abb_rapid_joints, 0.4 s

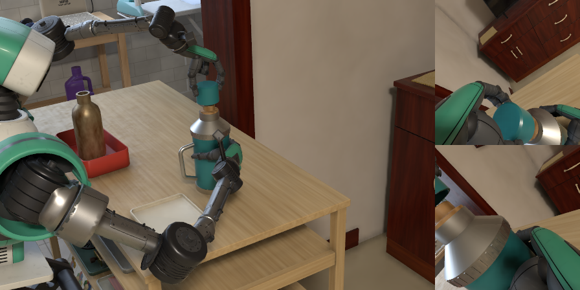R joints 59 22 -61 78 106 -19 26, 601 116 115, -15 97 -21, 99 15 1, 96, tips 16 -10 123, 21 106 124, 4 101 127, -12 101 122, -28 99 105. L joints 128 37 -100 92 81 -77 59, 599 119 295, 0 0 -100, -100 -6 0, 53, tips 15 -14 124, 24 -81 125, 6 -81 125, -10 -43 56, -22 -42 51. Torso joints 206. Base. Camera -107 -1211 834, 43 79 -42, 86 -50 -6
T_ROB_R: MoveAbsJ [58.9,22.4,-60.6,78.4,106.3,-18.9,26.4], vmax, fine, tool0;
T_ROB_R: g_MoveTo 96.0;
T_ROB_R: Set_thumb [15.6,-10.3,123.1];
T_ROB_R: Set_index [21.4,105.8,124.0];
T_ROB_R: Set_middle [4.4,101.2,126.6];
T_ROB_R: Set_ring [-11.8,101.0,122.4];
T_ROB_R: Set_little [-27.5,99.3,105.0];
T_ROB_L: MoveAbsJ [128.3,37.1,-99.6,91.6,81.3,-77.3,59.1], vmax, fine, tool0;
T_ROB_L: g_MoveTo 52.5;
T_ROB_L: Set_thumb [15.4,-13.8,124.5];
T_ROB_L: Set_index [24.3,-81.4,125.2];
T_ROB_L: Set_middle [6.1,-81.2,125.3];
T_ROB_L: Set_ring [-10.3,-43.3,55.6];
T_ROB_L: Set_little [-22.0,-42.0,50.9];
Set_torso [206.4];
Set_base [0.0,0.0,0.0];

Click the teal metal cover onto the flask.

T_ROB_R: MoveAbsJ [59.1,22.5,-60.8,78.5,106.0,-18.8,26.7], vmax, fine, tool0;
T_ROB_R: g_MoveTo 83.8;
T_ROB_R: Set_thumb [13.5,18.7,125.0];
T_ROB_R: Set_index [20.8,79.4,128.9];
T_ROB_R: Set_middle [4.6,88.4,127.1];
T_ROB_R: Set_ring [-11.4,94.0,123.5];
T_ROB_R: Set_little [-27.8,100.0,104.6];
T_ROB_L: MoveAbsJ [128.0,37.2,-99.6,92.0,81.1,-77.1,59.5], vmax, fine, tool0;
T_ROB_L: g_MoveTo 37.5;
T_ROB_L: Set_thumb [18.4,-53.1,113.2];
T_ROB_L: Set_index [22.0,-61.8,121.7];
T_ROB_L: Set_middle [6.0,-60.4,119.4];
T_ROB_L: Set_ring [-10.6,-43.6,55.4];
T_ROB_L: Set_little [-21.6,-41.9,50.8];
Set_base [0.0,-0.1,0.0];
